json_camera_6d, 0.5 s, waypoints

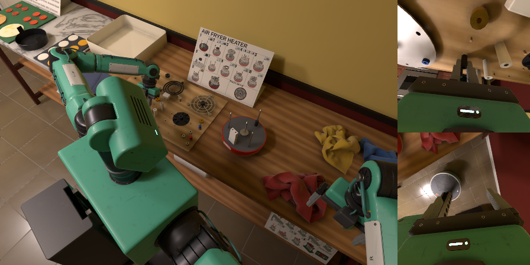R 318 207 595, -1 58 81, 67 61 -43, 110. L -273 -132 1318, -21 83 52, 87 40 -29, 15. Base. Camera 1887, 1 -58 -81
{"right": {"position": [0.318, 0.207, 0.595], "rotation": [0.743, -0.538, 0.398, 0.669, 0.609, -0.426], "gripper": 0.110}, "left": {"position": [-0.273, -0.132, 1.318], "rotation": [0.447, -0.390, 0.805, 0.869, 0.402, -0.288], "gripper": 0.015}, "base": [0.000, 0.000, 0.000]}

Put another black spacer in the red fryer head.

{"right": {"position": [0.318, 0.207, 0.595], "rotation": [0.743, -0.538, 0.397, 0.669, 0.609, -0.426], "gripper": 0.110}, "left": {"position": [-0.232, -0.163, 1.252], "rotation": [0.433, -0.394, 0.811, 0.876, 0.397, -0.275], "gripper": 0.000}, "base": [0.000, 0.000, -0.001]}
